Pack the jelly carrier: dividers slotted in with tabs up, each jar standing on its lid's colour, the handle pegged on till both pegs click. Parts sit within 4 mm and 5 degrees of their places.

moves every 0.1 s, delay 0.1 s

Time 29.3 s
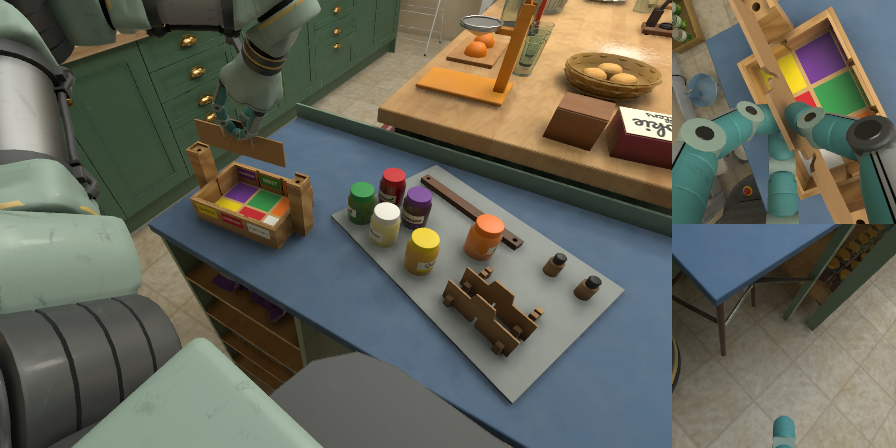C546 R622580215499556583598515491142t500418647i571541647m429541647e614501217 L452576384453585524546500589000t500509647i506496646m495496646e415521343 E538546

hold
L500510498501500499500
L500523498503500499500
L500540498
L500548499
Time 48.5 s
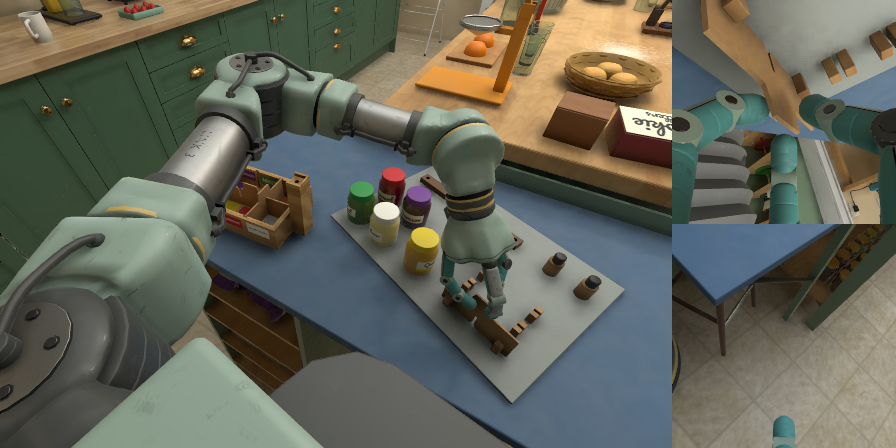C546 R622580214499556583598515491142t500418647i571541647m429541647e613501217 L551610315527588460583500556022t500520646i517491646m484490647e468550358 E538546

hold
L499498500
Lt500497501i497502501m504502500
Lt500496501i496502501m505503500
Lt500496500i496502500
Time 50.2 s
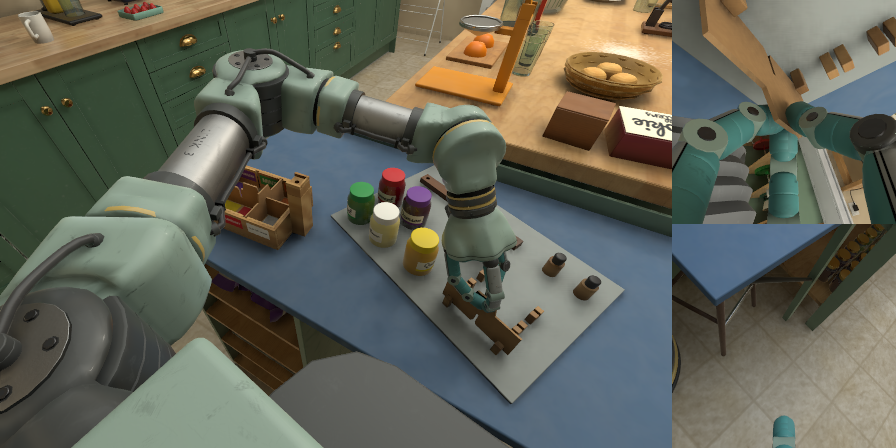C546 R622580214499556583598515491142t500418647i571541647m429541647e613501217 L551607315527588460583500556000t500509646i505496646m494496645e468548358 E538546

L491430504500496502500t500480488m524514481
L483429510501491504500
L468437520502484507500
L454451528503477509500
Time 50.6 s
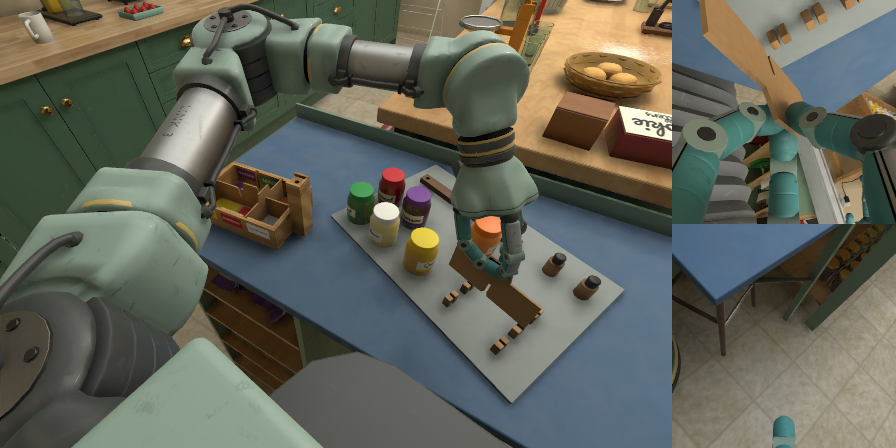C546 R621580214499556583598515491142t500418647i571541647m429541647e613501217 L549586317527588461581501559000t500509646i505496646m494496645e465535357 E538546

L442469535504470511500
L436484539505467511500
L434494541505465510500
L434498542505464509500e437496487
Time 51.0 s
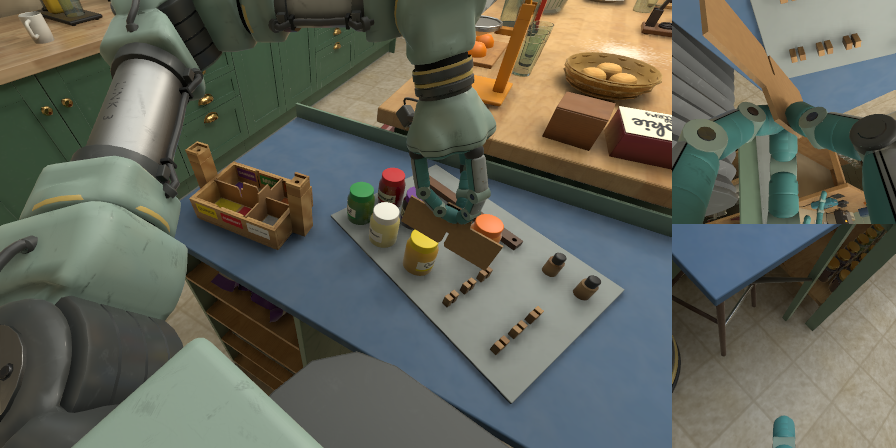C546 R622580214499556583598515491142t500418647i571541647m429541647e613501217 L532573328527593474558506581000t500509646i505496646m494496645e447526355 E538546

L434499542505463507500
L434499541506463506500
L434499541506463504500
L434499541506463503500
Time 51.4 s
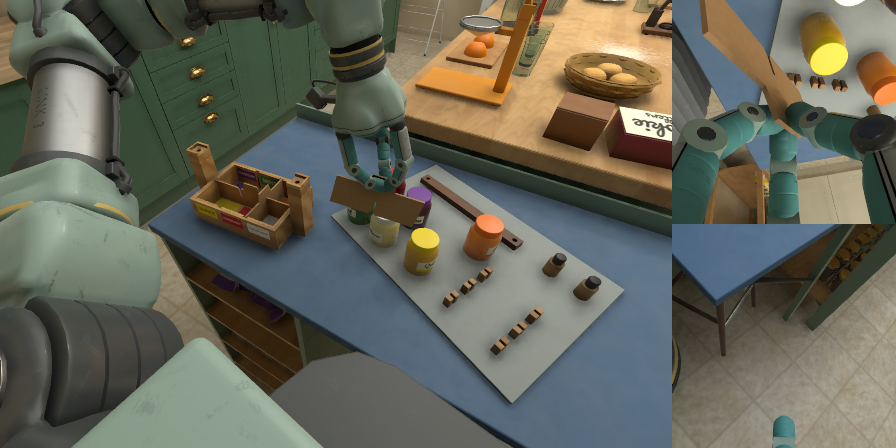C546 R622580214499556583598515491142t500418647i571541647m429541647e614501217 L510573343527596491518504598000t500509646i505496646m494496645e425526350 E538546

L434499541506463501500
L434499541506463499500
L434499541506464497500
L434499541506464496500
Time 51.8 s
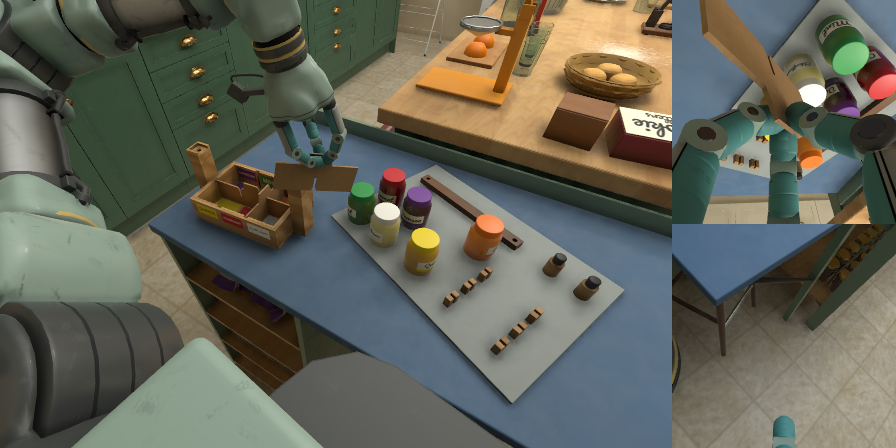C546 R622580215499556583598515491142t500418647i571541647m429541647e614501217 L485573360525596511468497595000t500509646i505496646m494496645e402536340 E538546

L435499541507464495500
L435500542507464493500
L436505541507464491500
L438512539507466490500
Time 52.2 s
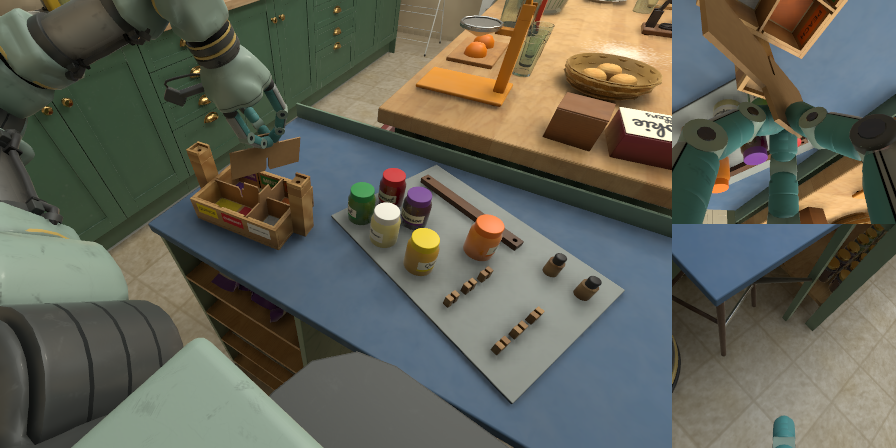C546 R622580215499556583598515491142t500418647i571541647m429541647e614501218 L463573376524593529432495573000t500509646i505496646m494496645e389547330 E538546

Re500501503 L448527532506472492500e477534473
L462538524505480493500
L478541513503489496500
L490533506502494498500
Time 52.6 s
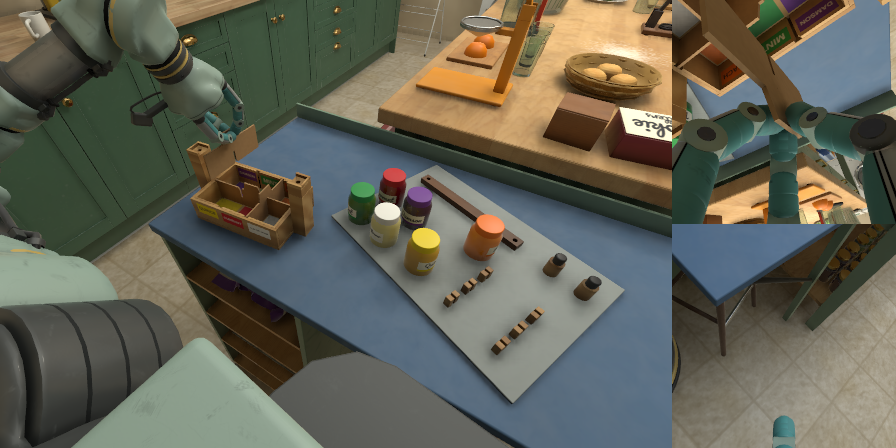C546 R622580215499556583598515491142t500418647i571541647m429541647e614501218 L446582387522588541412500547000t500509646i505496646m494496645e382558322 E538546

L497519500
L500507499
hold
hold
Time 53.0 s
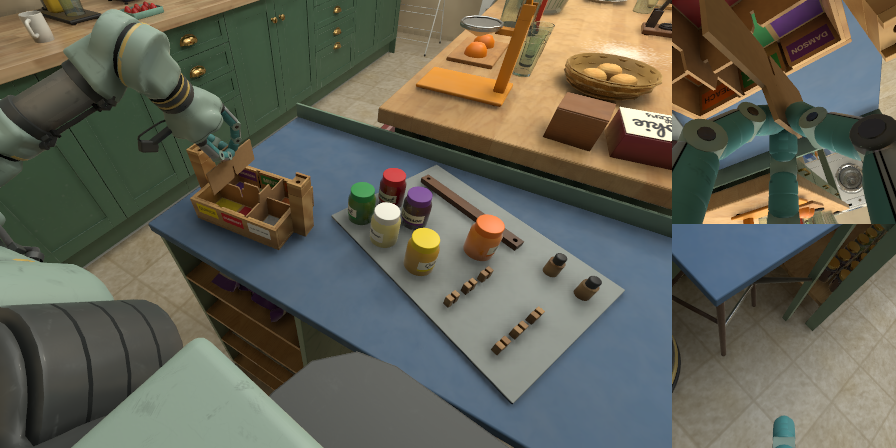C546 R622580215499556583598515491142t500418647i571541647m429541647e614501218 L445590388521588543410500544000t500509646i505496646m494496645e381560320 E538546

hold
hold
L501498498
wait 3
L502507499501500502500
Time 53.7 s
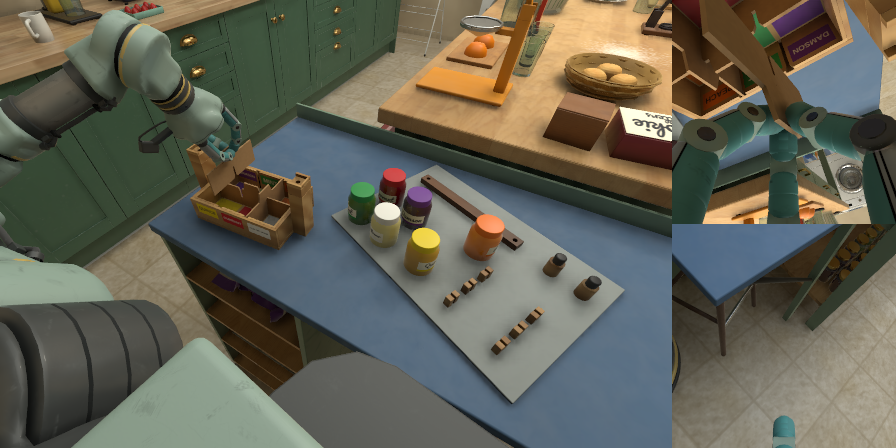C546 R622580215499556583598515491142t500418647i571541647m429541647e614501218 L445590388521588543410500544000t500509646i505496646m494496645e381560320 E538546

L503515500501500503500
L503522500
L502522500
L500522499
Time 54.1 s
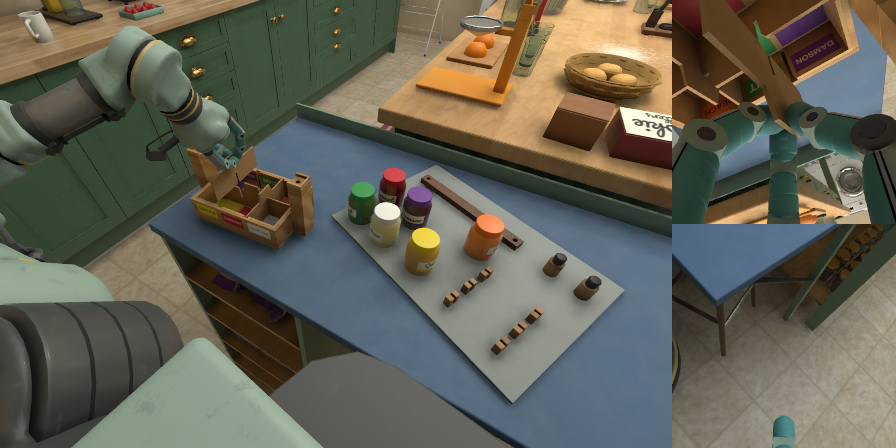C546 R622580215499556583598515491142t500418647i571541647m429541647e614501218 L446596388519588544410497544000t500509646i505496646m494496645e381560320 E538546

L500521499e498506497
L499523499e499508497
L500525499
L500524499
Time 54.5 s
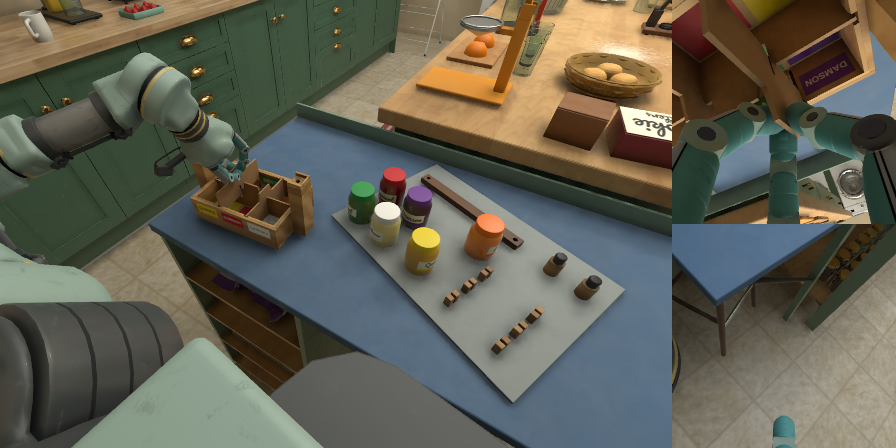C546 R622580215499556583598515491142t500418647i571541647m429541647e614501218 L446603388519588544410497544000t500509646i505496646m494496645e381561319 E538546

L500521499e499498499
L499513498e500497500
Le500494501
L500501498
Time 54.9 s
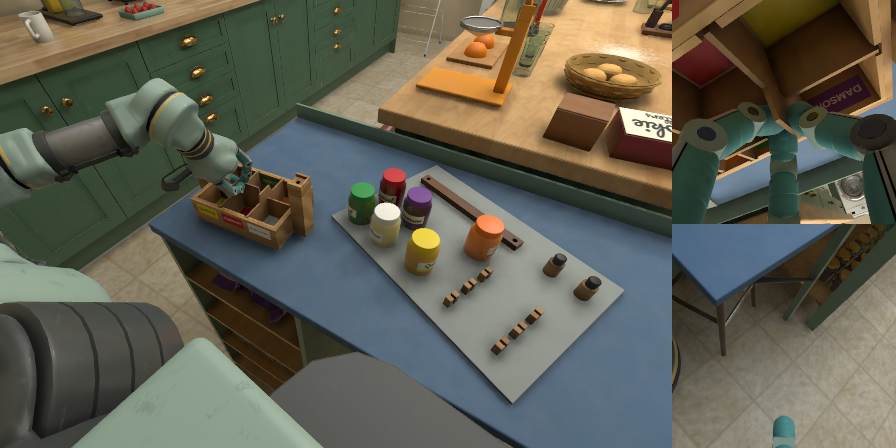C546 R622580215499556583598515491142t500418647i571541647m429541647e614501218 L446610388519588544410497544000t500509646i505496646m494496645e380562318 E538546

hold
hold
L500499499t500481489i479513483m522513483
Lt500491496i490506494m511506494
L500497499t500501500i501500500m499500500
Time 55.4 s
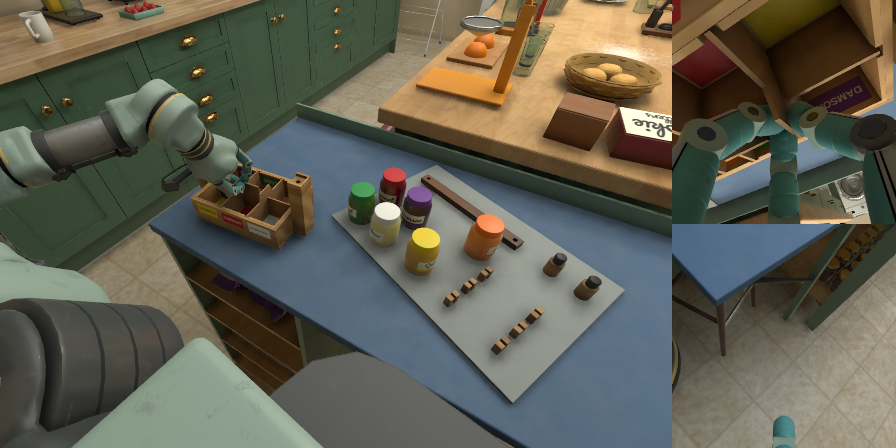C546 R622580215499556583598515491142t500418647i571541647m429541647e614501218 L446610388519588544410497544000t500510646i505496646m494496646e380561318 E538546

L500495499t500502500i501499500m499499500
L500486499t500503500i502498500m498499500
L501473499t500503499i503498499m497498499
L505456498500502502500t500509500i511493500m491495500
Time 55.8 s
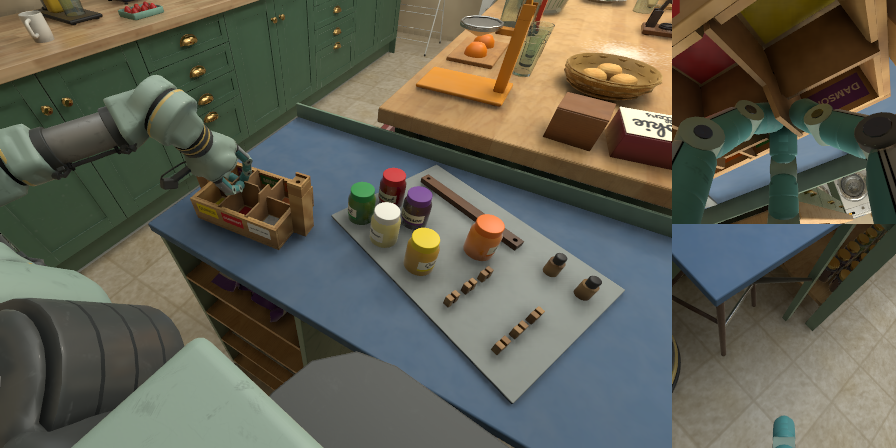C546 R622580215499557583598515491142t500418647i571541647m429541647e614501218 L446608388519588544410497544004t500513647i507496646m492495646e380561318 E538546

L511444497500504505500t500517500i520488500m482490500
L525441496499510510500t500523500i527485500m477487501
L540445494499516515500t500517500i518490501m482490501
L556460492501523519500t500509500
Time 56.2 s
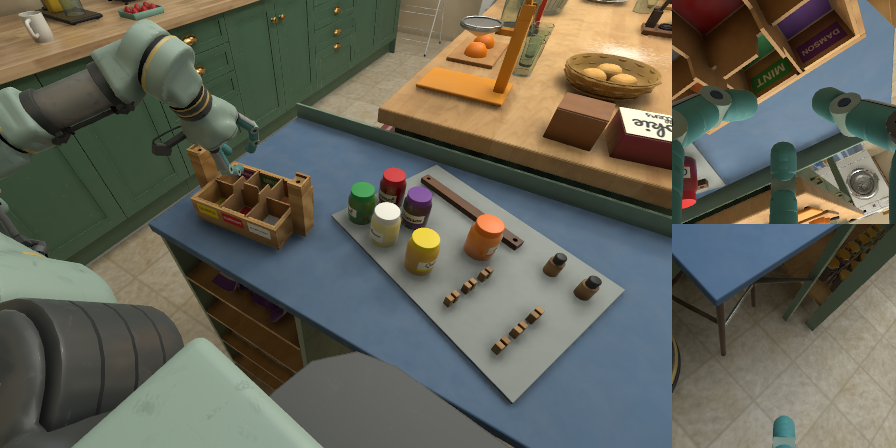C546 R622580215499556583598515491142t500418647i571541647m429541647e614501218 L451590388516589542414491550046t500532647i527484646m475485646e383556323 E538546

L566474490503527520500e549455545
L572488488506530518500e550457539
L573494488506532514500
L573497488500533511500
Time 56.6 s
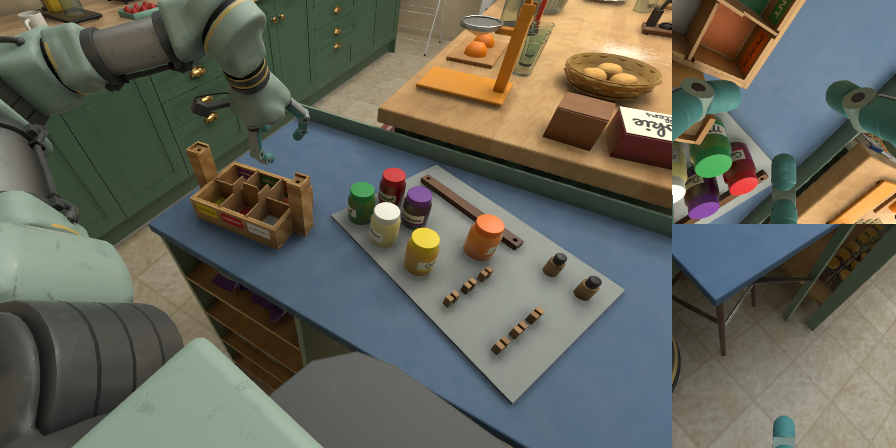C546 R622580215499557582598515491142t500418647i571541647m429541647e614501218 L476582384509590543442469576059t500537647i533481647m468481647e403538341 E538546

L572500490490534511500
L571507492481533512500
L567517493475532514500
L554531494475525512500
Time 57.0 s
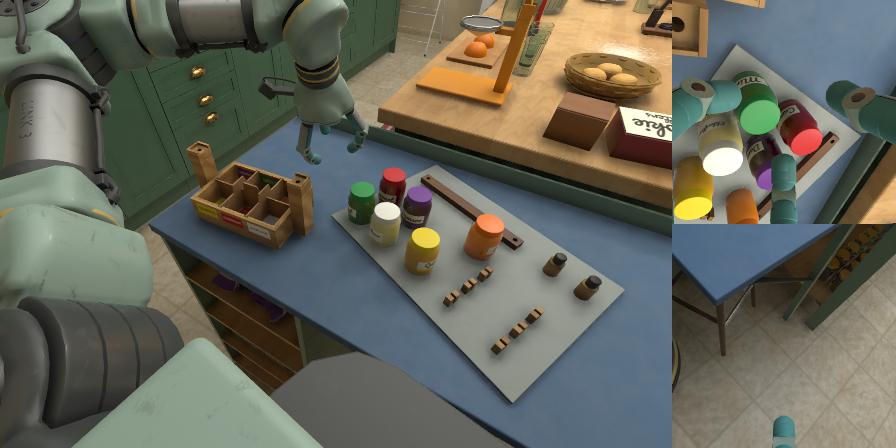C546 R622580215499556583598515491142t500418647i571541647m429541647e614501218 L500584380508597523481479596059t500537647i533481647m468481647e427529351 E538546

L538541495477518510500
L519541497485510506500
L507532499491505503500
L500517499
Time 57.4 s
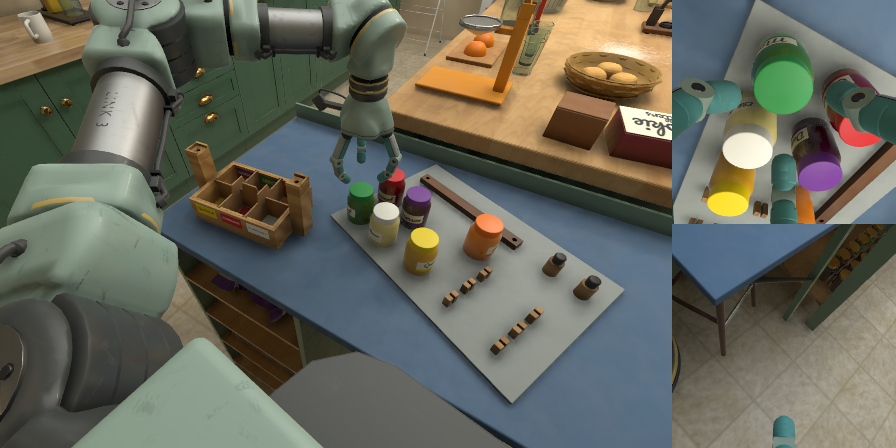C546 R621580214499556583598515491142t500418647i571541647m429541647e613501217 L510597378501600501498499600059t500537647i533481647m468481647e441531355 E538546

L498507499
hold
hold
hold
hold
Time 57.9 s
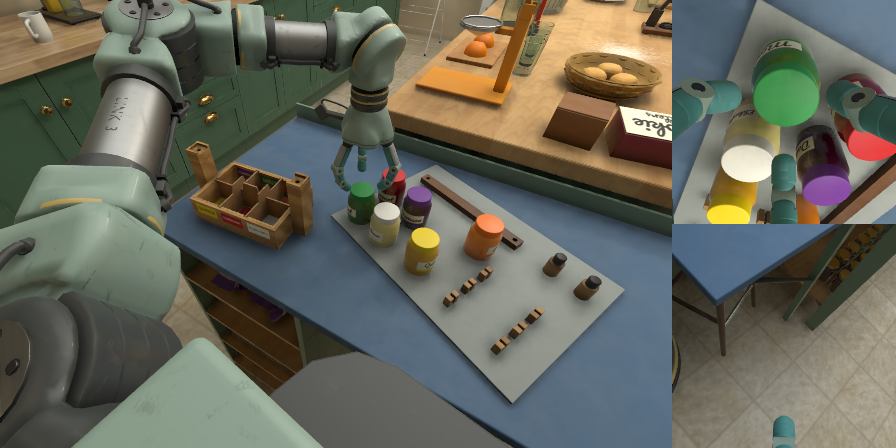C546 R622580214499556583598515491142t500418647i571541647m429541647e613501217 L510600378500600500499500600059t500537647i533481647m468481647e443534356 E538546

hold
L499499500
hold
L499499500
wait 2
L499507499
L499515499
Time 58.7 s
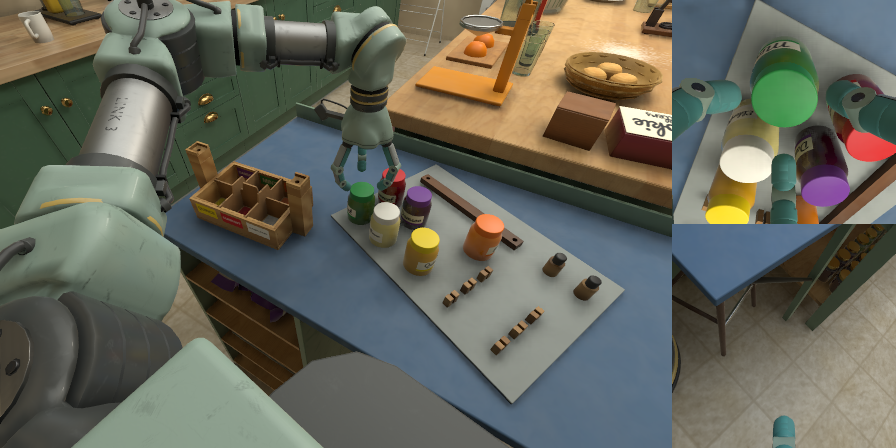C546 R622580214499556583598515491142t500418647i571541647m429541647e614501217 L510600379500600500499500600059t500537647i533481647m468481647e443534356 E538546

L499520499
L499518500
L499511500
hold
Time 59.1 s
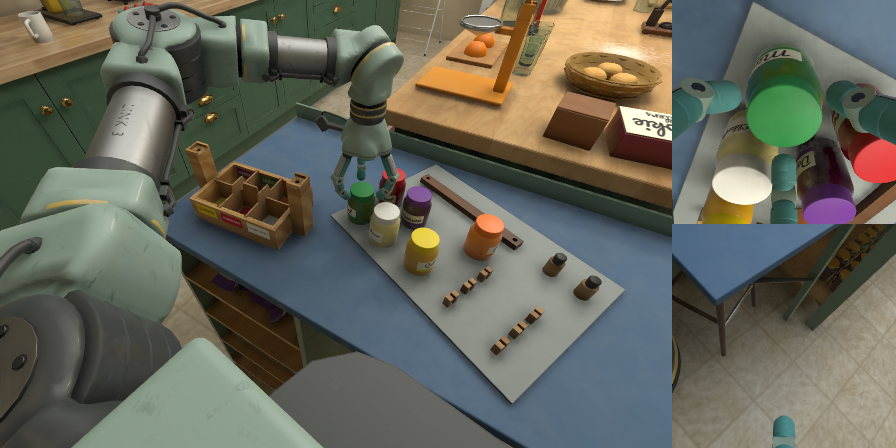C546 R622580214499556583598515491142t500418647i571541647m429541647e614501217 L510606379500600500499500600059t500537647i533481647m468481647e443537357 E538546

L499500499
hold
hold
Lt500495500i496503500m504503500
hold
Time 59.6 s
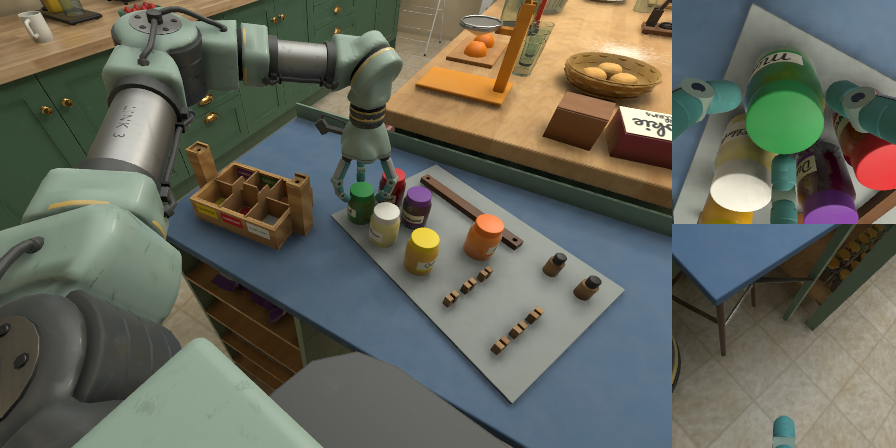C546 R622580214499556583598515491142t500418647i571541647m429541647e614501217 L510607379500600500499500600058t500537647i532481647m468482647e443538357 E538546

Lt500495500i496503500m504503500
Lt500495500i495502500m504502500
Lt500495500i495502500m504502500
Lt500498500i496502500m504502500
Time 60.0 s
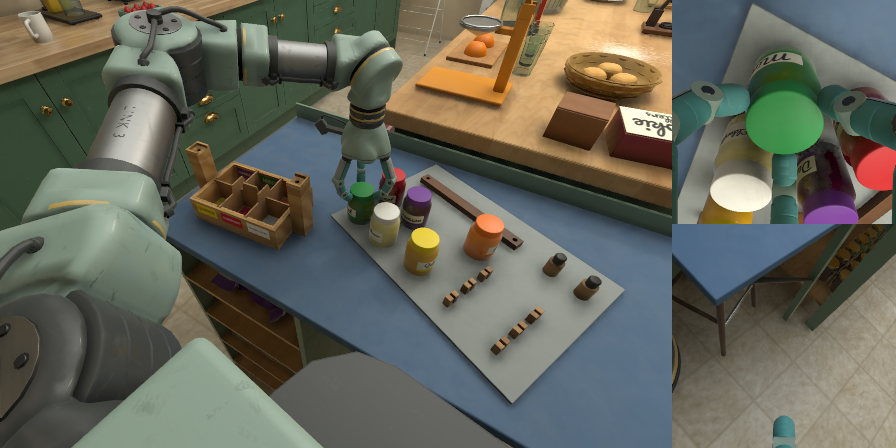C546 R622580214499556583598515491142t500418647i571541647m429541647e614501217 L510607379500600500499500600046t500531647i527484647m473485647e443538357 E538546

Lt500501500i500501500m501501500
Lt500493498i493505498m507504498
Lt500487495i486508494m514508494
Lt500482494i480511491m520511491
L499492499
L499480499
L499461499t500485494
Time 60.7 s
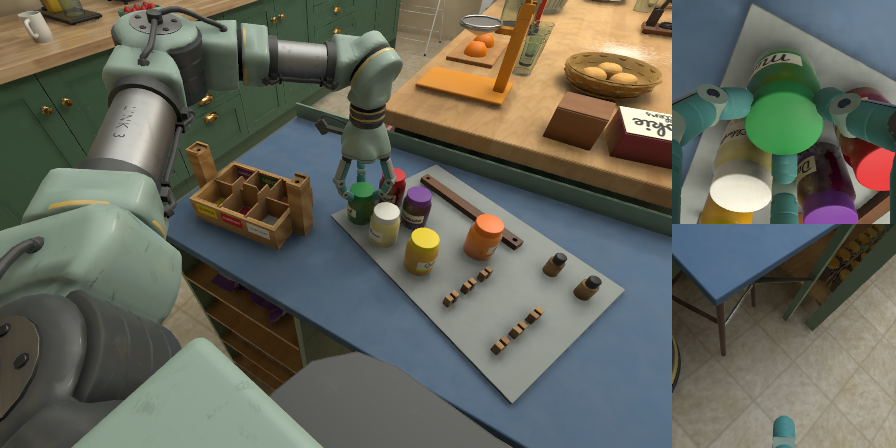C546 R622580214499556583598515491142t500418647i571541647m429541647e614501217 L510607378500600500499500600042t500529646i525485646m475485646e443537356 E538546

L499442499i482512491
L493429501
L482424503500501501500
L465432507500503501500
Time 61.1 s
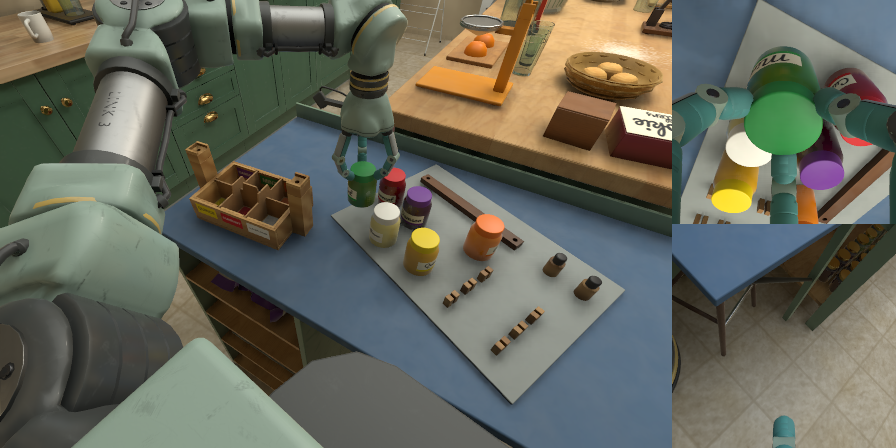C546 R622580214499556583598515491142t500418647i571541647m429541647e613501217 L509588379501600500499500600042t500529646i525485646m475485646e441526354 E538546

L447447511500505501500
L432467515500506500500
L424483518500506500500
L421494519500507500500
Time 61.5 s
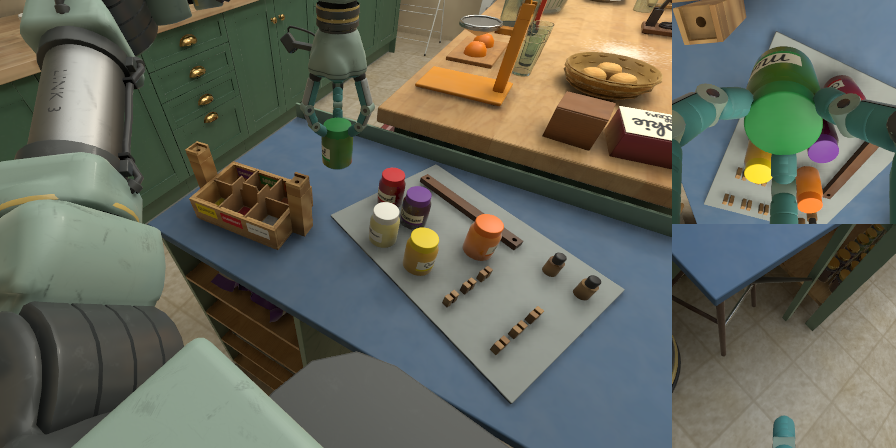C546 R622580214499556583598515491142t500418647i571541647m429541647e613501217 L491571383500600500504500600042t500529646i525485646m475485646e427521348 E538546

L421500518500507500500
L427510516500507501500
L437524514501505501500
L454533510501504501500
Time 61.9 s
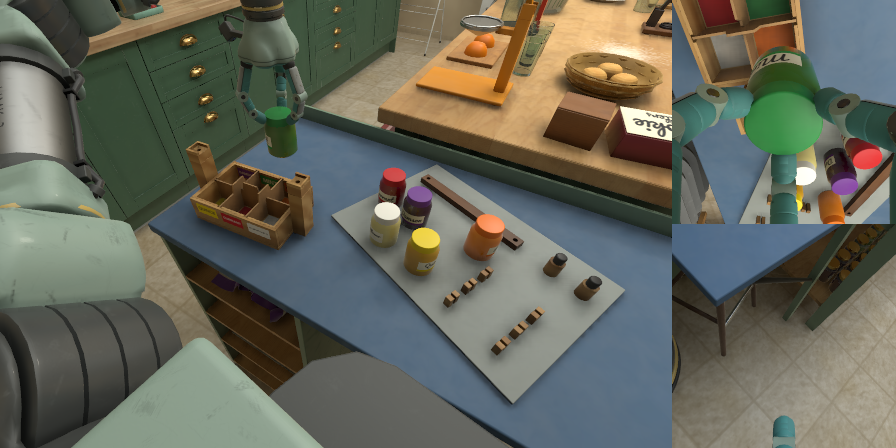C546 R622580214499556583598515491142t500418647i571541647m429541647e614501217 L468572389501600500511500599042t500529646i525485646m475485646e414524344 E538546

L473533506
L489524501
L497512499
L500503498
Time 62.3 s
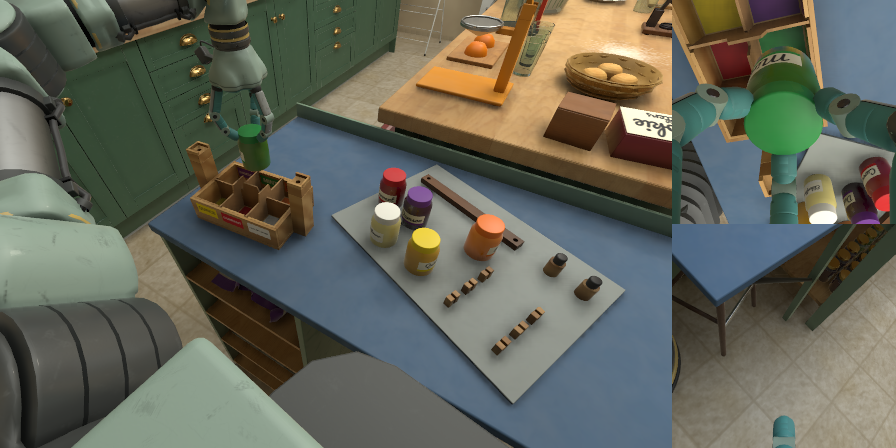C546 R622580214499557583598515491142t500418647i571541647m429541647e614501217 L456584392500600500515500599042t500529646i525485646m475485646e407532342 E538546

hold
hold
hold
hold
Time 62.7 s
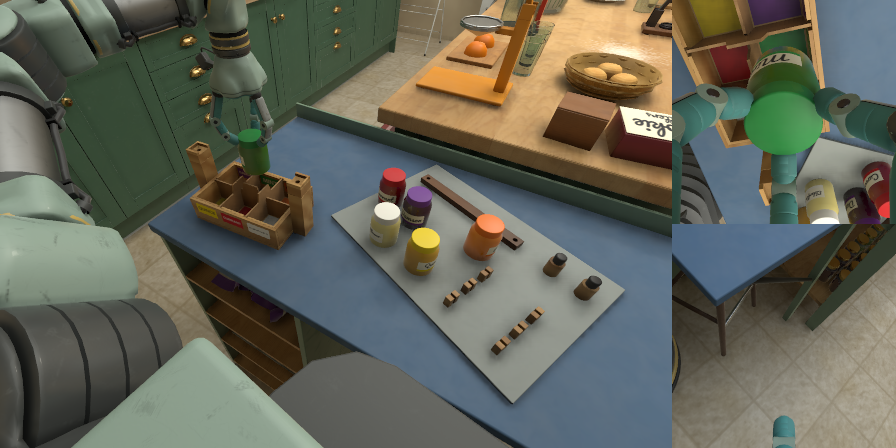C546 R622580214499556583598515491142t500418647i571541647m429541647e614501217 L456585392500600500515500599042t500529646i525485646m475485646e406533342 E538546

hold
L501497498
hold
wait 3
L500508499499500499500
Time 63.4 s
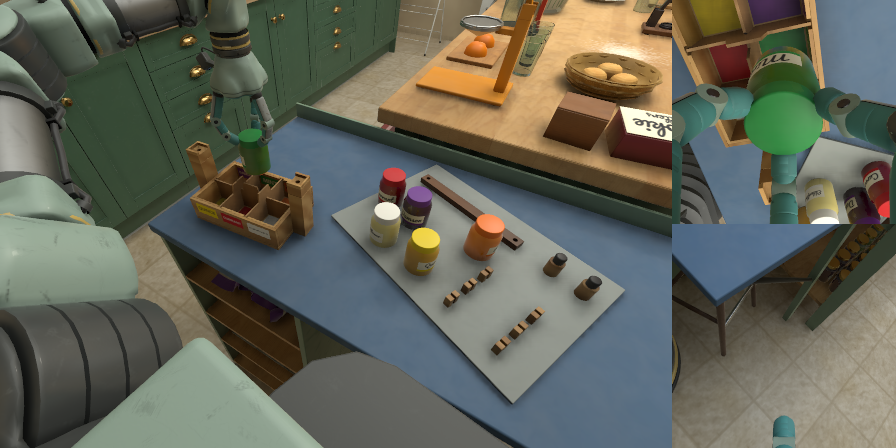C546 R622580214499556583598515491142t500418647i571541647m429541647e614501217 L456584392500600500515500599042t500529646i525485646m475485646e406533342 E538546

L500518499499500498500
L499529499
L499531499
L499534498
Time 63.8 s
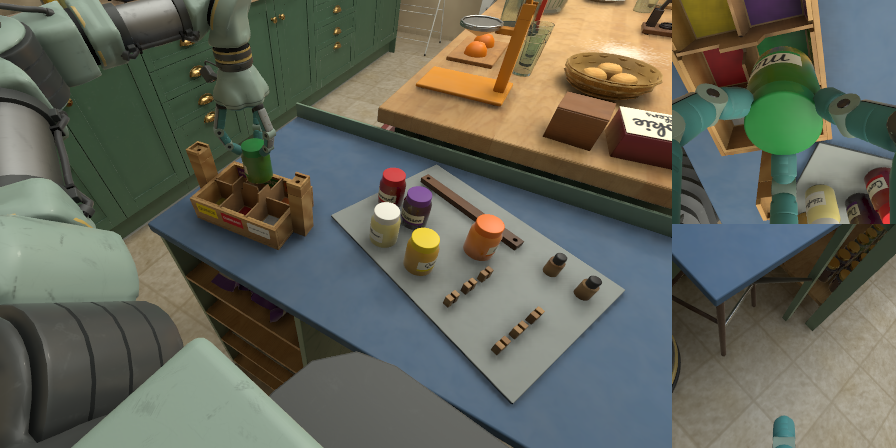C546 R622580214499556583598515491142t500418647i571541647m429541647e614501217 L456591392501600499515500599042t500529646i525485646m475485646e406535342 E538546

L500534498
L500532498
L500527499
L500517499
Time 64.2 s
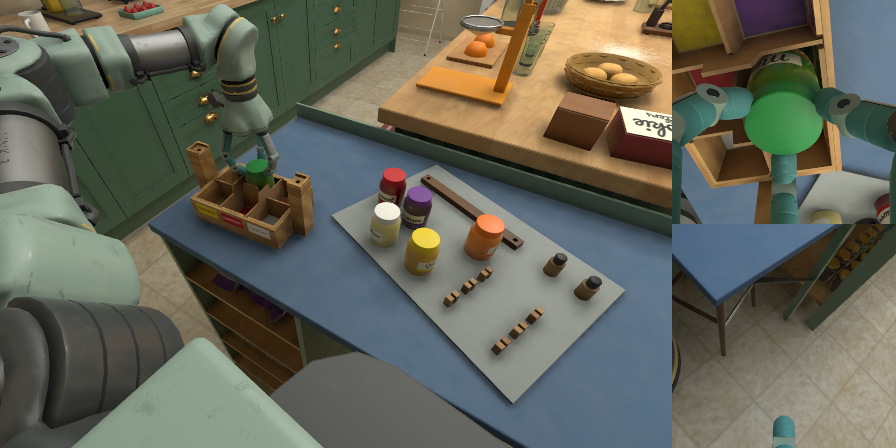C546 R622580214499556583598515491142t500418647i571541647m429541647e614501217 L456605392501600499515501599042t500529646i525485646m475485646e405541343 E538546

hold
L500500498
hold
hold
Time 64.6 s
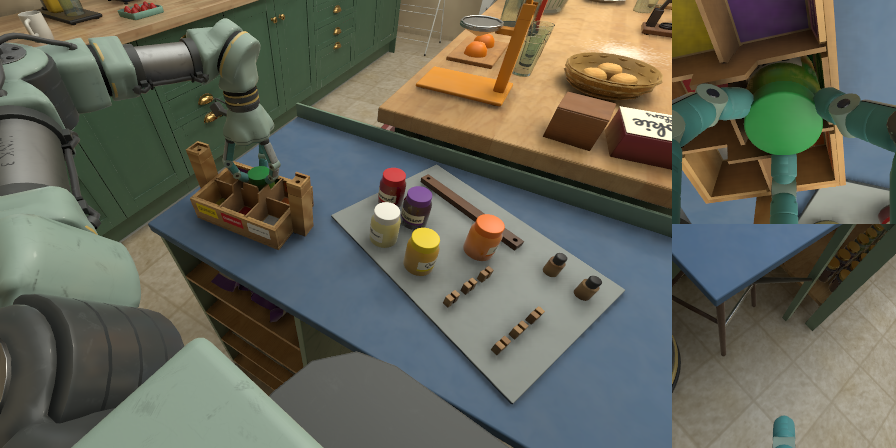C546 R622580215499556583598515491142t500418647i571541647m429541647e614501218 L456607392502600500515500599042t500529646i525485646m475485646e405542343 E538546

L499499499t500489496i486509494m514509494
L499498499t500496499i495503499m505503499
L499497499t500501500i501500500m500499500
L500494499t500502500i502499500m498499500
L502486499t500503500i503498500m498498500
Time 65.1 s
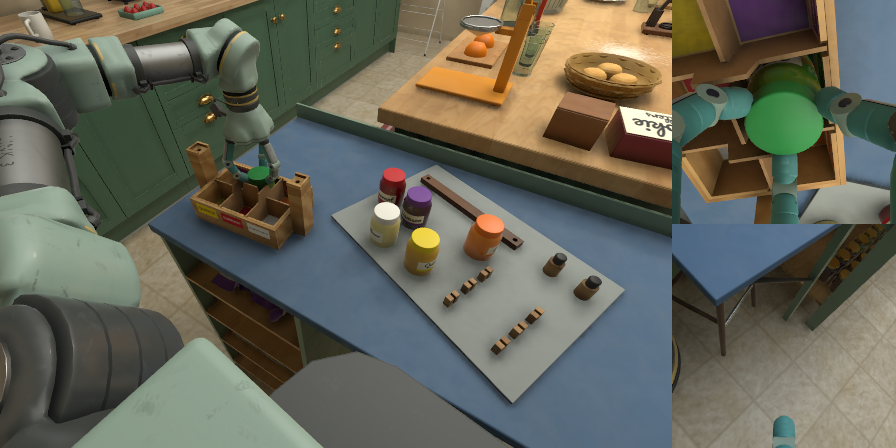C546 R622580215499556583598515491142t500418647i571541647m429541647e614501217 L456607392502600499515500599045t500530647i526484647m473485647e405542343 E538546

L507476499501499500500t500504500i503498500m497498500
L522470498503497501500t500506500i505497500m495497500
L540470497507494501500
L558478496513492500500
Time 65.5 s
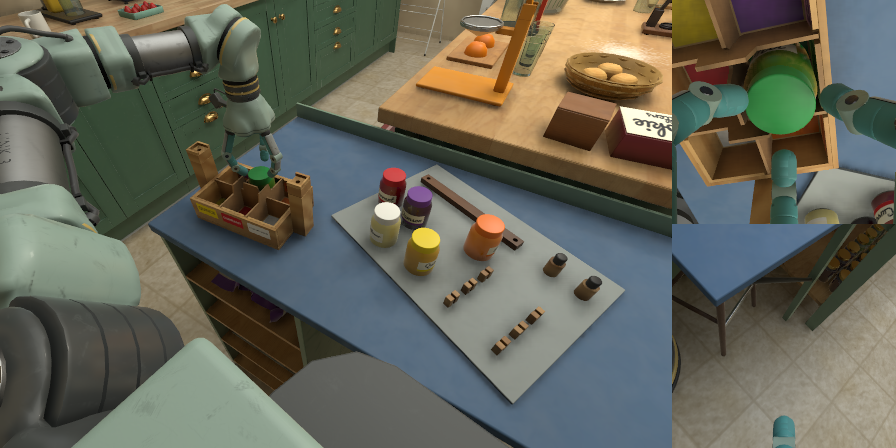C546 R622580215499556583598515491142t500418647i571541647m429541647e614501217 L460600392501600501513499599054t500536647i530482647m469482647e408538344 E538546

L567488496518490498500
L571496495522490494500i501500500
L572499495523490491500e533495515
L572499495517490490500
